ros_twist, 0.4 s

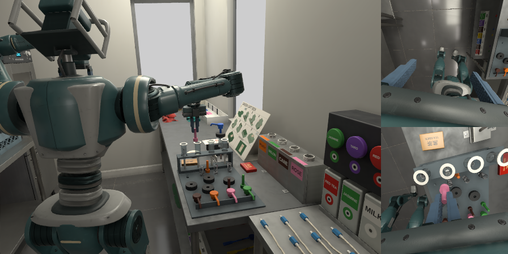R 454 -342 241, 1 -1 -100, 26 -97 1, 11. L 322 144 487, 0 0 -100, 0 -100 0, 110. Base. Camera -707 -430 595, 96 9 -28, 8 -100 -5

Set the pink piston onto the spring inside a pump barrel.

right_twist: {linear: {x: 0.042, y: 0.143, z: -0.018}, angular: {x: 0.00, y: 0.00, z: 0.00}}
right_gripper: {position: 0.009}
left_twist: {linear: {x: 0.000, y: 0.000, z: 0.000}, angular: {x: 0.00, y: 0.00, z: 0.00}}
left_gripper: {position: 0.110}
cmd_vel: {linear: {x: 0.000, y: 0.000}, angular: {z: 0.000}}
